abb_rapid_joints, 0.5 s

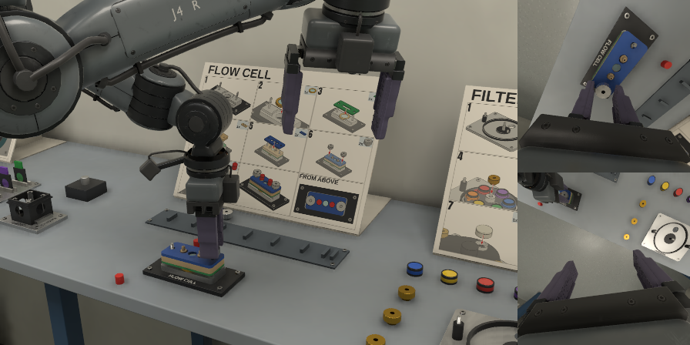R joints 1 1 -15 111 33 -115 88, 398 -149 321, -6 21 -98, 97 -22 -10, 94. L joints -9 5 -31 81 0 -70 7, 296 89 67, 0 0 -100, 41 91 0, 33. Torso joints 773. Base. Camera 124 -771 521, 26 90 -36, 96 -29 -3
T_ROB_R: MoveAbsJ [0.7,0.6,-15.3,110.8,32.8,-114.9,88.5], vmax, fine, tool0;
T_ROB_R: g_MoveTo 94.0;
T_ROB_L: MoveAbsJ [-8.9,4.9,-30.6,80.6,0.3,-70.5,6.6], vmax, fine, tool0;
T_ROB_L: g_MoveTo 32.8;
Set_torso [772.6];
Set_base [0.0,0.0,0.0];

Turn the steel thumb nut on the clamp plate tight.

T_ROB_L: MoveAbsJ [-8.1,6.0,-31.7,80.4,-2.7,-70.3,3.7], vmax, fine, tool0;
T_ROB_L: g_MoveTo 18.8;
Set_base [0.0,0.1,0.0];
